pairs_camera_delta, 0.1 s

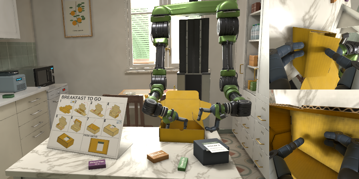R 258 253 1333, 51 86 -3, -86 51 3, 48, tips 0 -33 130, 12 32 131, -12 32 131. L 360 193 1280, -73 66 16, -68 -73 -8, 50, tips 0 35 129, 12 -32 131, -12 -32 130. Base. Camera 1381, -4 -98 -18

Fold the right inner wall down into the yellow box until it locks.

R: position x=+2 y=+9 z=+3 rotation rx=-0.1 ry=+0.1 rz=-2.0 grip=+8 thumb thumb_x=+0 thumb_y=+0 thumb_z=+0 index index_x=+0 index_y=+0 index_z=+0 middle middle_x=+0 middle_y=+16 middle_z=+4 | L: position x=-6 y=+13 z=+2 rotation rx=-0.8 ry=+7.6 rz=-16.6 grip=-1 thumb thumb_x=+0 thumb_y=-1 thumb_z=+0 index index_x=+0 index_y=+0 index_z=+0 middle middle_x=+0 middle_y=-1 middle_z=+0 | base forward=+0 left=+0 turn_left=+0.0
